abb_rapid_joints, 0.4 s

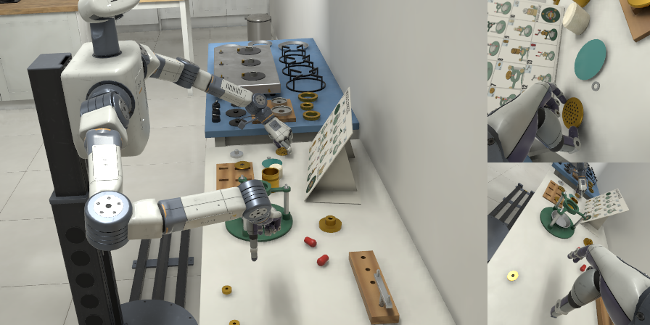R joints 16 72 -26 104 103 -66 -61, 437 -345 173, 0 0 -100, 27 96 0, 96, tips 15 -9 124, 24 103 125, 6 103 125, -10 40 66, -21 39 59. L joints 43 57 -69 50 133 -36 -112, 586 506 5, 34 20 -92, -51 86 1, 32, tips 16 -16 109, 16 -81 110, 6 -45 63, -11 -43 57, -22 -42 51. Torso joints 739. Base. Camera 390 -1558 1047, 1 89 -47, 100 -4 -4
T_ROB_R: MoveAbsJ [16.3,72.1,-25.7,104.1,102.9,-65.5,-61.0], vmax, fine, tool0;
T_ROB_R: g_MoveTo 96.0;
T_ROB_R: Set_thumb [14.5,-9.5,123.8];
T_ROB_R: Set_index [23.7,102.8,125.3];
T_ROB_R: Set_middle [5.8,102.7,125.3];
T_ROB_R: Set_ring [-9.7,40.1,65.9];
T_ROB_R: Set_little [-21.5,39.1,59.1];
T_ROB_L: MoveAbsJ [42.6,56.7,-68.5,50.3,132.8,-35.8,-112.2], vmax, fine, tool0;
T_ROB_L: g_MoveTo 32.0;
T_ROB_L: Set_thumb [16.4,-16.0,109.2];
T_ROB_L: Set_index [15.6,-80.9,110.4];
T_ROB_L: Set_middle [6.3,-45.0,63.4];
T_ROB_L: Set_ring [-10.6,-43.1,56.8];
T_ROB_L: Set_little [-22.2,-41.5,51.2];
Set_torso [738.7];
Set_base [0.0,0.0,0.0];

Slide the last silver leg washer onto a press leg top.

T_ROB_R: Set_thumb [14.6,-10.1,123.5];
T_ROB_R: Set_index [23.6,102.8,125.4];
T_ROB_R: Set_middle [5.8,103.1,125.2];
T_ROB_R: Set_ring [-9.7,40.0,65.9];
T_ROB_R: Set_little [-21.2,39.0,58.7];
T_ROB_L: MoveAbsJ [42.6,56.6,-68.2,49.8,132.9,-36.5,-113.0], vmax, fine, tool0;
T_ROB_L: g_MoveTo 31.6;
T_ROB_L: Set_thumb [16.3,-14.9,112.2];
T_ROB_L: Set_index [15.5,-82.9,113.4];
T_ROB_L: Set_middle [6.3,-45.0,63.3];
T_ROB_L: Set_ring [-10.6,-43.0,57.6];
T_ROB_L: Set_little [-21.8,-41.5,51.1];
Set_base [0.0,0.2,0.0];
